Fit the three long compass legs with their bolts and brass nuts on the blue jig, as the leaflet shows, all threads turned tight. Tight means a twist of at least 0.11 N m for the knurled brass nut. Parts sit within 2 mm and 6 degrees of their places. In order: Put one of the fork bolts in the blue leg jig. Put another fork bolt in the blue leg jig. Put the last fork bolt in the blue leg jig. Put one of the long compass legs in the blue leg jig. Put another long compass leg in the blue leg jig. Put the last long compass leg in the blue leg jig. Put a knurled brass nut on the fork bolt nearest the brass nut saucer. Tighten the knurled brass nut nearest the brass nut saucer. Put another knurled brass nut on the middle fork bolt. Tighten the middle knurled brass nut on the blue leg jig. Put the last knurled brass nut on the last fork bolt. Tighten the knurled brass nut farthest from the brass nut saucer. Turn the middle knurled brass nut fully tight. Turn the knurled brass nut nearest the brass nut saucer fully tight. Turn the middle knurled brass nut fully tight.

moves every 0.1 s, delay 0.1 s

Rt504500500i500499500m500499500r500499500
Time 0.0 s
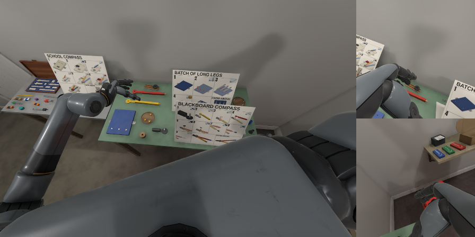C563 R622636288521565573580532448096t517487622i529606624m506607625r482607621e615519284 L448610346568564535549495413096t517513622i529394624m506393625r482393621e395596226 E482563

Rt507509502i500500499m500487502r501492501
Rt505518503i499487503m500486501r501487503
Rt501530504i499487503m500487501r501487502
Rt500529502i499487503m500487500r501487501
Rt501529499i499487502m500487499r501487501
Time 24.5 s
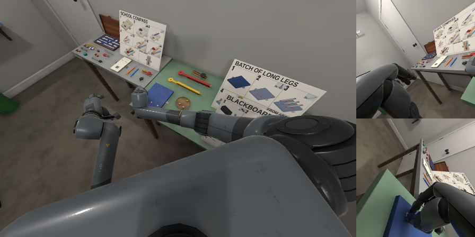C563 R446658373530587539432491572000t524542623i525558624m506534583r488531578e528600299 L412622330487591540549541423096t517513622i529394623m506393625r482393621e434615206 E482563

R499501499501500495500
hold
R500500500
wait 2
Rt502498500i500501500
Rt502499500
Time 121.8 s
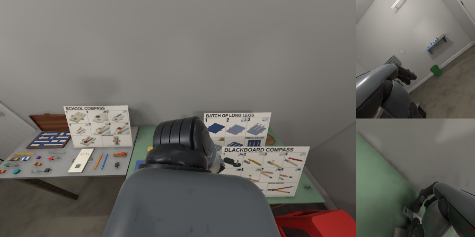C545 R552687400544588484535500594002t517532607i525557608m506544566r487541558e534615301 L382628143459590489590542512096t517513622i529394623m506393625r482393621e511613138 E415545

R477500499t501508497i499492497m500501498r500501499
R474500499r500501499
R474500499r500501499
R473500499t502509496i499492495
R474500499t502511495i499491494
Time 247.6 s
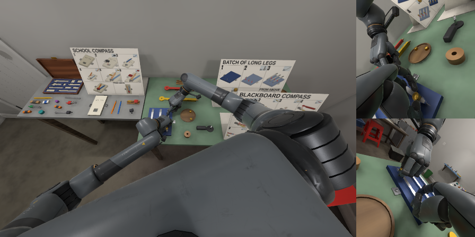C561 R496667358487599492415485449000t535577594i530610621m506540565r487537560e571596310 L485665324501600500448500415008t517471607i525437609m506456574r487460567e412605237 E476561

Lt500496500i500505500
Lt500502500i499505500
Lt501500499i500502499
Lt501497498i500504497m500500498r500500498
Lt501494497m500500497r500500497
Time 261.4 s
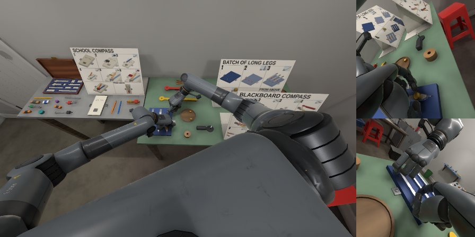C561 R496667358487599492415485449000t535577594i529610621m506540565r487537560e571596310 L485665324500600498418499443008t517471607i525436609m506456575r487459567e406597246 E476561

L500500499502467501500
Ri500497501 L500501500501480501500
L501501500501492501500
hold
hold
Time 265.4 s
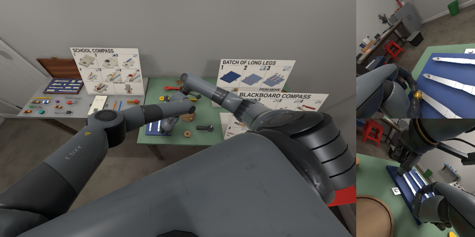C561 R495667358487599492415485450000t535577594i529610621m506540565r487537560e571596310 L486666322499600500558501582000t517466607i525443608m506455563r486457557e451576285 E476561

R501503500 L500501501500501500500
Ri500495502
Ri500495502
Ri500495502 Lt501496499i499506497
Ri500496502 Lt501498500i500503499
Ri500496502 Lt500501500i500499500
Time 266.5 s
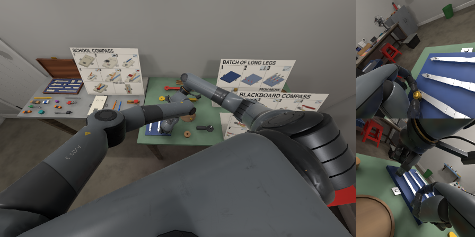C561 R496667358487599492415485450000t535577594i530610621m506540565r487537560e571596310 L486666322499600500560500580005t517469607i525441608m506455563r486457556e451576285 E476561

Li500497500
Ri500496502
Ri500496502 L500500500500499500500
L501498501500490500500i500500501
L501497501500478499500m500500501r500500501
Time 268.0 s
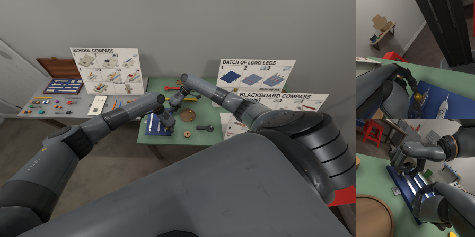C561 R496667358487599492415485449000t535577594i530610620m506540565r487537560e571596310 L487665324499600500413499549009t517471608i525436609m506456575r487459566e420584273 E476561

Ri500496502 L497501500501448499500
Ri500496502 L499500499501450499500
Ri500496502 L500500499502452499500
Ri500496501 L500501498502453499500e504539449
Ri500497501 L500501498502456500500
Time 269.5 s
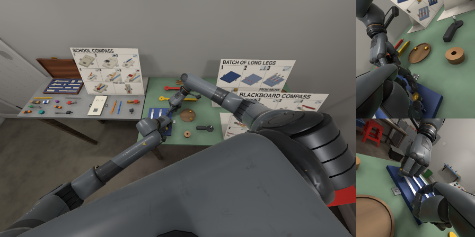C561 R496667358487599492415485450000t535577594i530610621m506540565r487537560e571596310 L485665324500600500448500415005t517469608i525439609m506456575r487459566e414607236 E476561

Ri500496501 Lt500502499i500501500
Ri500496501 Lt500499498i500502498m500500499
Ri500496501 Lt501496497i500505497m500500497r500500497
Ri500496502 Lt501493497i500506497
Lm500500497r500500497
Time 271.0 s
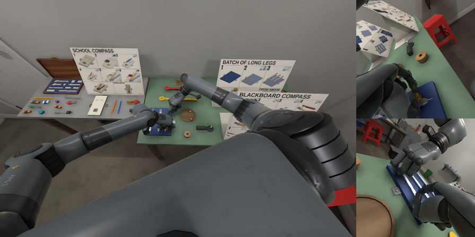C561 R496667358487599492415485449000t535577594i530610620m506540565r487537560e571596310 L486666324499600501401500486002t517467607i525442608m506456565r487458557e406585263 E476561

L502500499499539500500
L502500499499539500500
L501500498499539500500
L501501498499539500500
Ri500495501 L501501498499540500500
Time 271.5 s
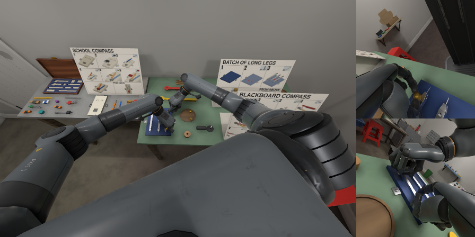C561 R496667358487599492415485449000t535577594i530610621m506540565r487537560e571596310 L487666324500600501421500561002t517467607i525442609m506455564r487458556e425582277 E476561

Ri500495501 L500500498499539501500
Ri500496501 L500500498500539501500e537491514
Ri500496502 L500501499500539500500
Ri500495502 L500501499500539500500
Ri500495502 L499501499500539501500
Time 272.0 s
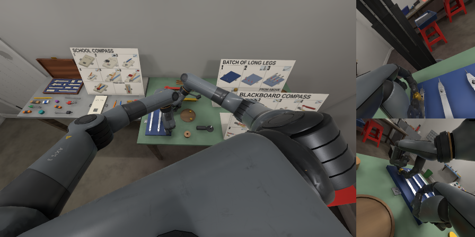C561 R496667358487599492415485449000t535577594i530610621m506540565r487537560e571596310 L487666323501600500482500598002t517467607i525442609m506455564r487458556e444579283 E476561

Ri500496502 L499501499500538501500
L499501499501538500500e513495504
Ri500496501 L499500499501536500500
Ri500497501 L499501499500529500500
Ri500496501 L500501500500519500500i499508496m500500499r500499500
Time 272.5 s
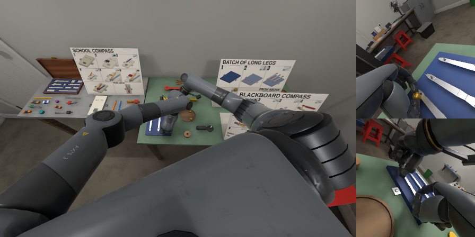C561 R495667358487599492415485450000t535577594i529610621m506540565r487537560e571596310 L486666322500600500544500590002t517467607i525442609m506455564r487458556e450577285 E476561

Ri500496501 L500501500500509500500
Ri500496501
Ri500496501
Ri500496501
Ri500496502 Lt501497499i500505498
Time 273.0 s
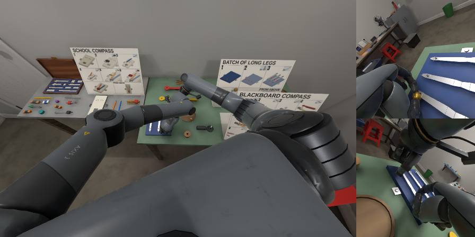C561 R496667358487599492415485449000t535577594i530610620m506540565r487537560e571596310 L486666322500600500559500580002t517467607i525442609m506455563r486457556e450576285 E476561

Ri500496502 Lt500499500i500501500
Ri500496502 Lt500501500i500499500
Ri500496501 Lt500501500i500498500
Ri500496501 Lt500502500i500498500
Ri500496501 Lt500503500i500497500
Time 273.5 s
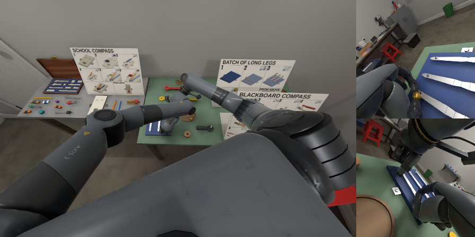C561 R496667358487599492415485449000t535577594i530610620m506540565r487537560e571596310 L486666322500600500559500581005t517469608i525440608m506455563r486457556e450576285 E476561

Ri500496502 Li500497500
Ri500496502 Lt500501500i500497501
Ri500496502 Li500497501
Ri500496502
Ri500496501 L500499501500495500500
Ri500496501 L501497501500483500500
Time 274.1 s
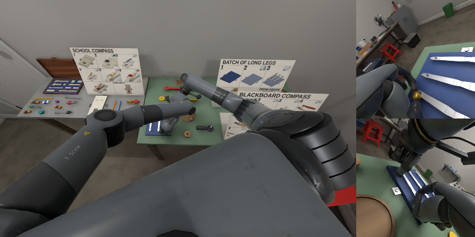C561 R496667358487599492415485449000t535577594i530610621m506540565r487537560e571596310 L486666322500600500559500581008t517471608i525437609m506455563r486457556e450576285 E476561

Ri500497501 L501497501500469500500m500500501r500500501
Ri500496501 L501499502500457500500m500501505r500501505e489502499
Ri500496501 L501500503500450500500m500502507
L500500503500447500500i500501500m500501508r500501505
Ri500496502 L499499503500447500500m500500506r500501505
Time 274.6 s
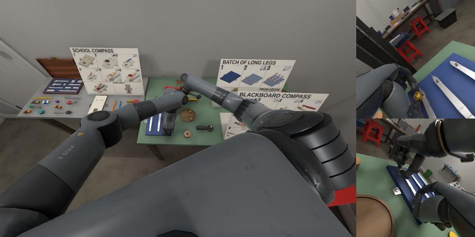C561 R495667358487599492415485449000t535577594i530610620m506540565r487537560e571596310 L487665322500600500492500600008t517471608i526436609m506457569r487458561e442578283 E476561

Ri500496502 L499499503500447500500m500499504r500501504e452506487
Ri500496502 L499500503500447499500r500501503
Ri500496502 L498500502501447499500m500500501
Ri500496502 L498500502501446499500m500500501r500500501e450506471
Ri500496501 L497500501501446500500r500500501
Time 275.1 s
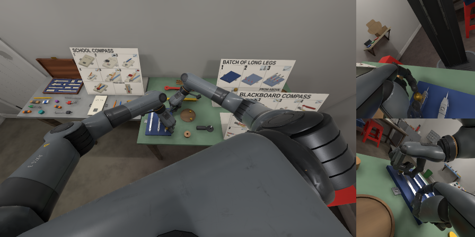C561 R496667358487599492415485449000t535577594i530610621m506540565r487537560e571596310 L487665324499600500412499547008t517471608i525437609m506456574r487460566e416582272 E476561

Ri500497501 L497500501501448500500
Ri500497501 L498500500501452499500
Ri500496501 L499500499501455499500
Ri500496501 L500500498501456499500e492531457
Ri500496501 L501501498502457499500
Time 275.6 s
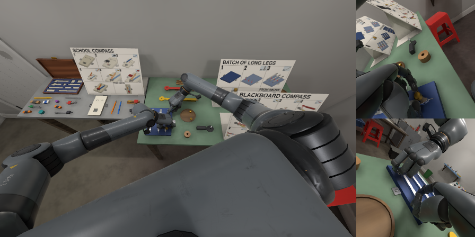C561 R496667358487599492415485449000t535577594i530610621m506540565r487537560e571596310 L485665325499600499406498466008t517471608i525437609m506456575r487460567e404585259 E476561

Ri500496501 L499502498502460500500
Ri500496501 L499501499502465500500
Ri500496501 L499501500501476501500
Ri500496502 L500500500501490501500
Ri500495502
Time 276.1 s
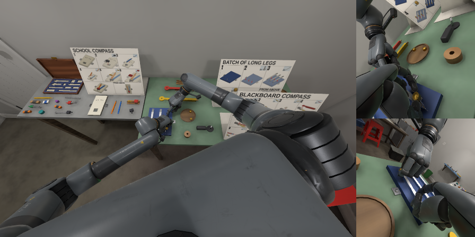C561 R496667358487599492415485449000t535577594i529610620m506540565r487537560e571596310 L485665324501600499447500415008t517471608i525437609m506456575r487460567e411604239 E476561

Ri500495502
Ri500496502 Li500501500
Ri500496502 Lt500496500i499505500
Ri500496501
Ri500496501 Li499505500
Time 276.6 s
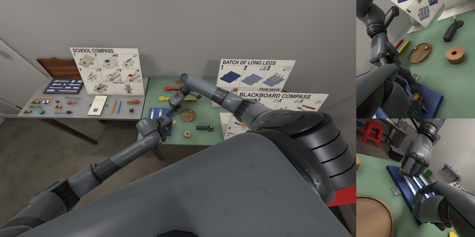C561 R496667358487599492415485449000t535577594i529610621m506540565r487537560e571596310 L485665324500600500448500415005t517469608i525440609m506456575r487460567e411605238 E476561

Ri500496501 Lt501501499i500501499
Ri500496502 Lt501498499i500503498m500500499r500500499
Ri500496502 Lt502495497i500505496m500500497r500500497
Ri500496502 Lt501493497i499506496
Ri500496501 Lt501492497i499507497m500500497r500500497
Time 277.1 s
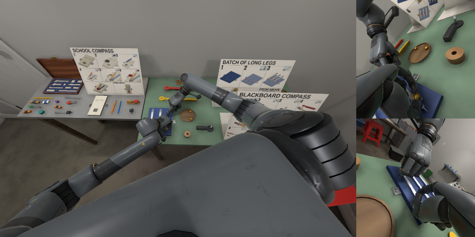C561 R496667358487599492415485449000t535577594i530610621m506540565r487537560e571596310 L485665324500600500448500415003t517468607i525442608m506456572r487460564e411604238 E476561

Ri500497501 L501500501500505500500t501493498m500500497r500500497
Ri500496501 L501500501500514500500m500500497r500500497
Ri500496501 L502501501500524500500m500500497r500500497
Ri500496501 L502502501500533500500m500500497r500500497
Ri500497501 L502501501499537500500i500506497m500500497
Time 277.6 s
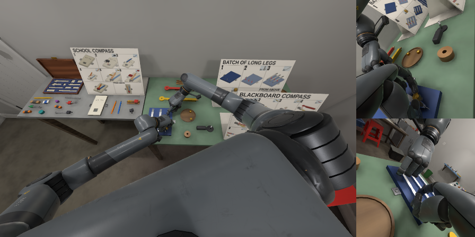C561 R496667358487599492415485449000t535577594i529609621m506540565r487537560e571596310 L486666325500600501423500437002t516468607i525442609m506456568r487460560e405595248 E476561

Ri500497501 L502501501499538499500t502493497m500500497r500499498
Ri500497501 L502501501499538500500m500500497r500499498e504465542
Ri500497502 L501501500499538500500
Ri500496502 L502500499499539500500m500499498r500499499
Ri500496502 L502500499499540500500
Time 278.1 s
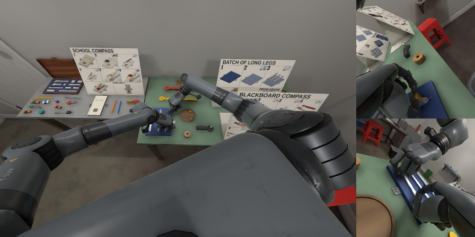C561 R496667358487599492415485449000t535577594i530611621m506540565r487537560e571596310 L486666324499600501400500495002t517467607i525442608m506456564r487459557e405581265 E476561

Ri500496501 L502500499499540500500
Ri500496501 L502500499499540500500
Ri500496501 L501500499499539500500
Ri500496501 L501500498499539500500
Ri500496501 L501500498499540501500
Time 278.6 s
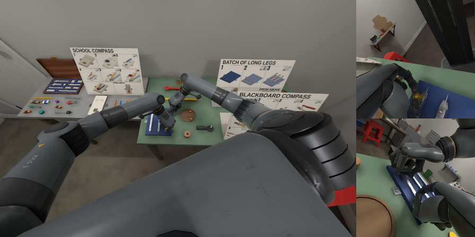C561 R496667358487599492415485449000t535577594i530610620m506540565r487537560e571596310 L487666324501600501427500568002t517467607i525442609m506455563r487458557e425580278 E476561

Ri500497502 L501501498499540501500
Ri500496502 L500501499499539501500e540492511
Ri500496502 L500500499500539501500
Ri500496501 L500500499500539501500
Ri500496501 L499501498500539500500
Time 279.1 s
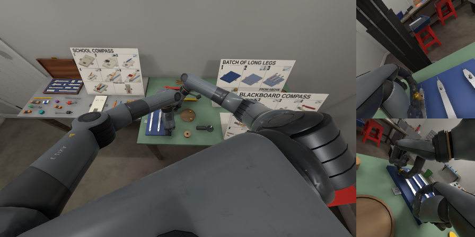C561 R496667358487599492415485449000t535577594i530610621m506540565r487537560e571596310 L487666323500600500484500599002t517467607i525442609m506455563r487458557e441578284 E476561

Ri500496501 L499501499500540500500
Ri500497501 L499501499500540501500
Ri500497501 L499501499500535501500
Ri500497501 L499501500501527501500
Ri500497502 L499501500501517501500
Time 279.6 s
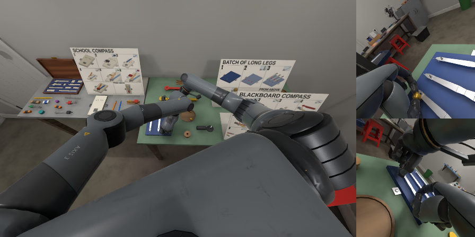C561 R496667358487599492415485449000t535577594i530610620m506540565r487537560e571596310 L486666322500600500554500584002t517467607i525442609m506455563r487458557e451576285 E476561

Ri500496502 L500501501500508500500
Ri500496501
Ri500497501
Ri500497501 Lt500494498
Ri500497501 Lt500497499i500503499
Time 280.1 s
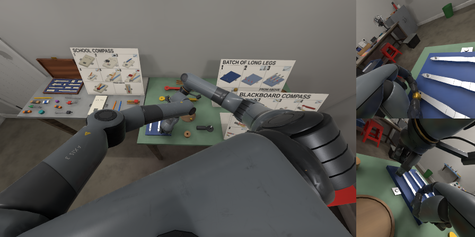C561 R496667358487599492415485449000t535577594i530610621m506540565r487537560e571596310 L486666322500600500560500580002t517467607i525442609m506455563r487458557e451576285 E476561

Ri500497501 Lt501500500i500501500
Ri500497501 Lt501501500i500499500
Ri500497501 L500501500t500502500i500498500
Ri500497501 Lt500503500i500498500
Ri500497501 Lt500503500i500498500
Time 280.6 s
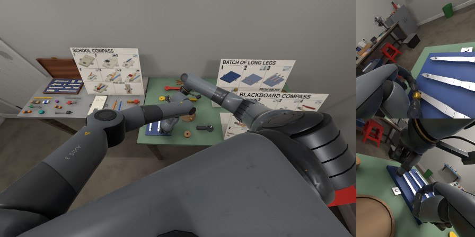C561 R496667358487599492415485449000t535577594i530610620m506540565r487537560e571596310 L486666322500600500560500580005t517469607i525440609m506455563r487458557e451576285 E476561

Ri500496501 Lt500502500i500497500
Ri500496502
Ri500496502 L500499500500492500500
Ri500496502 L501497501500480500500
Ri500496501 L501497502500467500500m500501503r500501502
Ri500496501 L501499502500455500500m500500506r500501505
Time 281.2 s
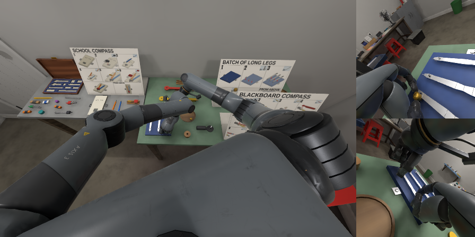C561 R496667358487599492415485449000t535577594i530610621m506540565r487537560e571596310 L487666322500600500548500588009t517471607i525437608m506455563r487458557e450577284 E476561

Ri500496501 L500500503500449500500m500500506r500501505
Ri500496502 L500500503500447500500m500500506r500501506
Ri500496502 L500500503500447500500m500500505r500501505e457508489
Ri500496502 L499499503500447500500m500501505
Ri500496501 L499499503501447499500t500500501r500500502
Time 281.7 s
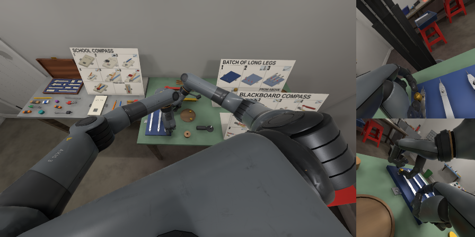C561 R496667358487599492415485449000t535577594i530610621m506540565r487537560e571596310 L487665323499600500459500591008t517471607i525437608m506455572r487460565e437581281 E476561

Ri500496501 L498500502501446499500e448510472
Ri500496501 L497500501501446499500
Ri500496501 L497500501501447499500
Ri500496501 L498500501501448500500
Ri500496501 L498500500501450500500
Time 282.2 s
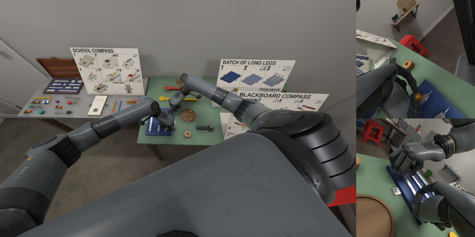C561 R496667358487599492415485449000t535577594i530610620m506540565r487537560e571596310 L486665324499600500401499515008t517471608i525437608m506456575r487460566e412586266 E476561

Ri500496502 L500500499501452499500
Ri500496502 L500501498502452499500e501536451
Ri500496502 L500501498502454499500
Ri500496502 L500501498502461500500
Ri500496501 L500501499501471501500
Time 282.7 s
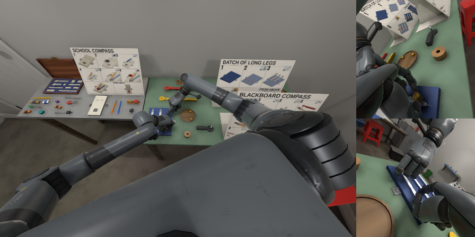C561 R496667358487599492415485449000t535577594i530610621m506540565r487537560e571596310 L485665324500600499427499431008t517471608i525437608m506456575r487460566e408600244 E476561

Ri500496501 L500501500501485501500
Ri500496501
Ri500496501
Ri500496502
Ri500496502 L501499500500504500500
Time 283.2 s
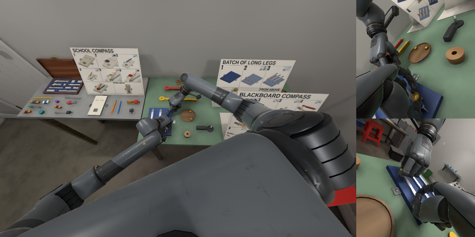C561 R496667358487599492415485449000t535577594i530610620m506540565r487537560e571596310 L485666324500600500448500415008t517471608i525437608m506456575r487460566e414607236 E476561

Ri500496502 L501497501500514500500
Ri500496501 L501497502500527500500
Ri500496501 L502498502500538499500
Ri500497501 L502499501499544499500
Ri500497501 L501499501499546500500e494458550
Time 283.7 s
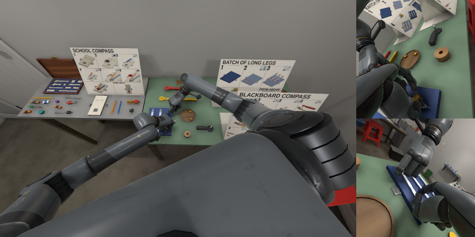C561 R496667358487599492415485449000t535577594i529610621m506540565r487537560e571596310 L486665324500600500421500439008t517471608i525437608m506456575r487460566e406597247 E476561

Ri500497501 L501499501499546500500
Ri500496501 L503499500499548499500
Ri500496502 L504498499499552499500
Ri500496502 L504498499499554499500
Ri500496502 L504498498499554499500
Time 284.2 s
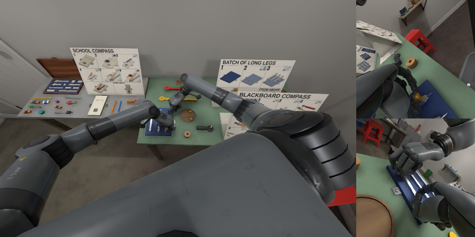C561 R496667358487599492415485449000t535577594i530610620m506540565r487537560e571596310 L486665324499600501403499522008t517471608i525437608m506456575r487460566e412583269 E476561

Ri500496501 L503499497499554500500
Ri500496501 L502499497499554501500
Ri500496501 L501500497499554501500
Ri500496501 L500500497499554501500e548490514
Ri500496502 L500500497499554501500
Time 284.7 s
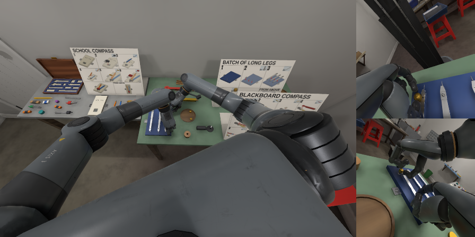C561 R496667358487599492415485449000t535577594i530610620m506540565r487537560e571596310 L487665323501600500475500597008t517471608i525437608m506456575r487460566e442579283 E476561

Ri500496502 L499500498500554501500
Ri500496502 L499500498500548501500
Ri500496502 L499500499500538501500
Ri500496501 L499501499500524501500e504495503
Ri500497501 L500501500500511500500
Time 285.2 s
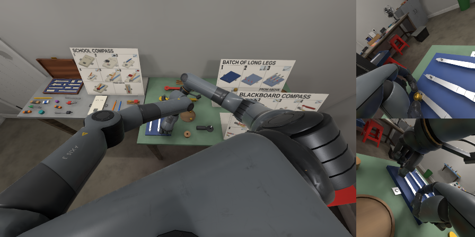C561 R496667358487599492415485449000t535577594i530610621m506540565r487537560e571596310 L486665322500600500555500583008t517471608i525437608m506456575r487460566e450576285 E476561

Ri500497501 L500500500
Ri500496501
Ri500496501
Ri500496501 Lt500495500i499504501
Ri500496501
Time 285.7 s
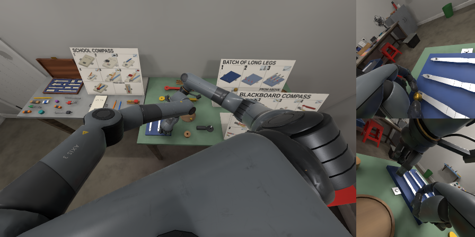C561 R496667358487599492415485449000t535577594i530610620m506540565r487537560e571596310 L486665322500600500560500580006t517470608i525437609m506456575r487460566e450575285 E476561

Ri500496502 Li499505500
Ri500496502 Lt500502499i500501499
Ri500496502 Lt501500498i500503498
Ri500496502 Lt501497497i500505497m500500497r500500497
Ri500496501 Lt501495498
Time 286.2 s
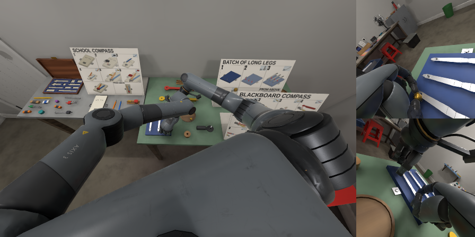C561 R496667358487599492415485449000t535577594i530610621m506540565r487537560e571596310 L486665321500600500560500580003t517468607i525441609m506456575r487460566e450575285 E476561

Ri500496501 Lt500498500i500502499m500500497r500500497
Ri500496501 L500500501500495500500t501497500i500503499m500500497r500500497
Ri500496501 L501500501500488500500m500500497r500500497
Ri500496501 L501501501500479500500i500504499m500500497r500500497
Ri500496501 L501501501500472500500t501496499m500500497r500500497
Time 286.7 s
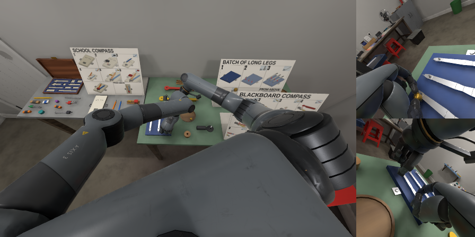C561 R496667358487599492415485449000t535577594i530610620m506540565r487537560e571596310 L487665322500600500545500589002t517467607i525442609m506456569r487460561e450576285 E476561

Ri500496502 L500501501500468500500i500505498m500500497
Ri500495502 L500501502499467500500t501495498m500500497r500499498
Ri500496502 L500501502499467500500t501494497i499506497m500500497e487502498
Ri500496502 L500501502500468500500m500499498r500499499
Ri500496502 L499500502500468500500t502494497r500499499
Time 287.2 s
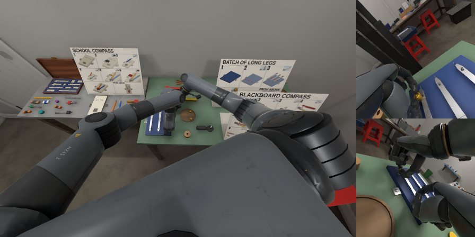C561 R496667358487599492415485449000t535577594i530610621m506540565r487537560e571596310 L487665323499600500486500599001t516467607i525442609m506456564r487459558e443579283 E476561

Ri500496502 L499500502500467499500m500499499r500499499
Ri500496501 L499500502500467499500r500499499e469504492
Ri501497501 L499500502500467500500
Ri501497501 L499500502500467500500
Ri500496501 L499500501500467499500
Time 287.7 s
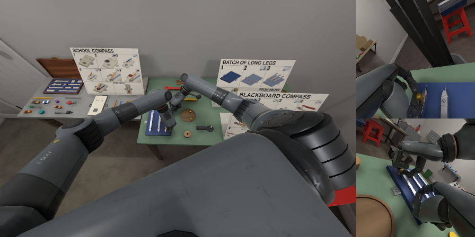C561 R496667358487599492415485449000t535577594i530610621m506540565r487537560e571596310 L487665323499600500436500577002t516467607i525443609m506455563r486457557e431581280 E476561

Ri500496501 L499500501501467499500e466504483
Ri500496501 L498500501501468500500
Ri500496501 L498500500500468500500
Ri500496502 L499501500500467500500
Ri500496502 L498501500501467500500t504492497i500506497
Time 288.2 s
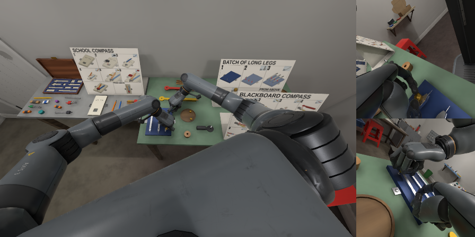C561 R496667358487599492415485449000t535577594i530610620m506540565r487537560e571596310 L487665324499600499402499519002t516467607i525443608m506455563r486457557e412583269 E476561

Ri500496502 L498501500501467500500
Ri500496501 L498501499501467500500
Ri500496501 L498501499501468499500
Ri500496501 L499501498501468499500
Ri500496502 L499501498500467500500
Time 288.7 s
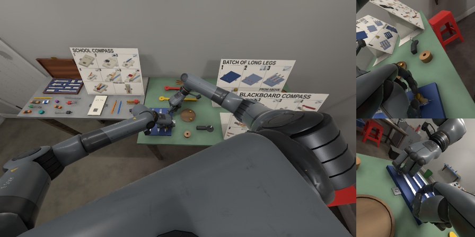C561 R496667358487599492415485449000t535577594i530610620m506540565r487537560e571596310 L485665325500600500409500459001t516467607i525443609m506455563r486457557e404588256 E476561

Ri500496502 L500501498500467500500
Ri500496502 L500501498501468500500
Ri500496501 L500501498501471501500
Ri500496501 L500501498501477501500
Ri500496501 L501501499501485501500
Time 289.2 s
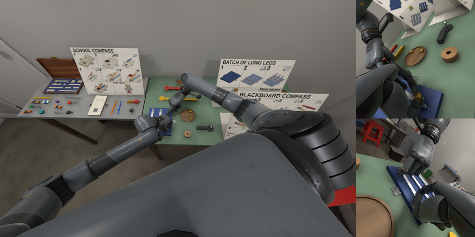C561 R496667358487599492415485449000t535577594i529610621m506540565r487537560e571596310 L485665325501600499443500418001t516467607i525443609m506455563r486457557e410603239 E476561

Ri500496501
Ri500496501
Ri500496501
Ri500496502 Lt504493497
Ri500495502 Lt502497499i500503499
